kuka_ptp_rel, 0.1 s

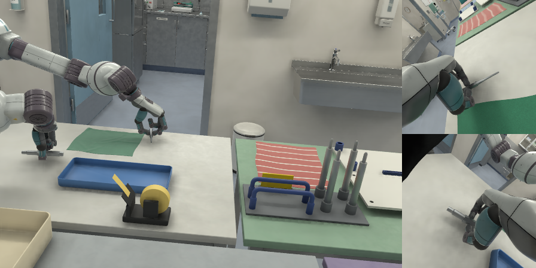R joints 103 66 -64 89 118 -90 -81, 685 -402 839, 0 1 -100, -25 97 1, 6, tips 24 38 133, 27 74 135, 9 54 87. L joints 109 0 -62 56 27 -87 64, 985 -119 840, 0 0 -100, -95 -30 0, 0, tips 24 -42 133, 28 -71 134, 9 -54 87. Torso joints 292. Base. Camera 1315 -1517 1459, -8 92 -39, 99 12 8

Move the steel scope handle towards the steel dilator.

R: PTP_REL {A1 0.21, A2 -0.24, A3 0.04, A4 0.77, A5 -0.88, A6 2.37, A7 3.65}
R: GRIP(0.0)
R: SET_thumb({thumb_x 0.3, thumb_y 1.4, thumb_z -0.6})
R: SET_index({index_x 0.3, index_y -1.6, index_z -0.4})
R: SET_middle({middle_x 0.0, middle_y 0.3, middle_z -1.5})
L: PTP_REL {A1 -0.77, A2 3.08, A3 -0.32, A4 5.88, A5 1.06, A6 -1.94, A7 0.43}
L: SET_middle({middle_x 0.0, middle_y 0.0, middle_z -1.4})
SET_torso({t1 1.7})
